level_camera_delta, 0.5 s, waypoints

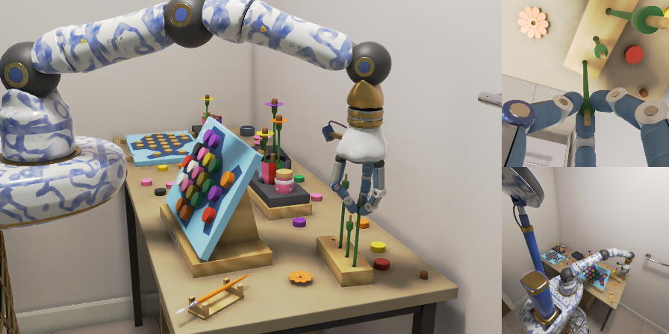R 191 384 981, -1 100 1, 100 1 8, 8, tips 0 -11 146, 11 7 146, -10 6 146. Base. Camera 535, 0 30 95, 100 1 0

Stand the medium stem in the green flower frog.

R500481500500499501497t500517491i479487486m521487485 B500499500
